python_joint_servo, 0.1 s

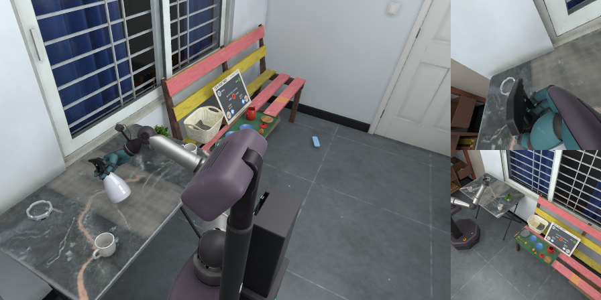R joints 64 95 116 80 -66 71 56, 617 -66 909, -8 90 -42, 90 -12 -41, 20, tips 14 28 124, 21 71 125, 4 55 125, -12 65 122, -27 69 109. Torso joints 503. Base. Camera -186 523 1771, 33 -71 -62, -88 -47 7
arm.servo_j([1.123, 1.654, 2.017, 1.398, -1.149, 1.246, 0.983])
arm.gripper.move(0.020)
arm.move_thumb(0.014, 0.028, 0.124)
arm.move_index(0.021, 0.071, 0.125)
arm.move_middle(0.004, 0.055, 0.125)
arm.move_ring(-0.012, 0.065, 0.122)
arm.move_little(-0.027, 0.069, 0.109)
torso.move(0.503)
base.move(0.000, 0.000, 0.000)

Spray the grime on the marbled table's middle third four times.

arm.servo_j([1.138, 1.690, 1.965, 1.676, -1.347, 0.967, 1.180])
arm.gripper.move(0.006)
arm.move_thumb(0.016, 0.037, 0.122)
arm.move_index(0.021, 0.067, 0.124)
arm.move_middle(0.004, 0.053, 0.124)
arm.move_ring(-0.012, 0.061, 0.120)
arm.move_little(-0.027, 0.067, 0.109)
